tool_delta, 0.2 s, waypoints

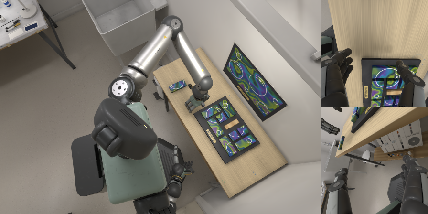R 25 1223 120, 23 53 82, 50 66 -57, 126, tips 0 -75 145, 23 74 147, 0 74 147, -23 74 147. L 126 1137 421, 5 100 9, 89 -8 45, 106, tips 0 62 146, 23 -61 147, 0 -61 147, -23 -61 147. Base. Camera 1221, -8 94 33, 100 9 0

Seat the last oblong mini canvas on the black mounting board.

R500500500500500500500 L553490505502500501518t500510500i500491500m500491500r500491500 B500500500
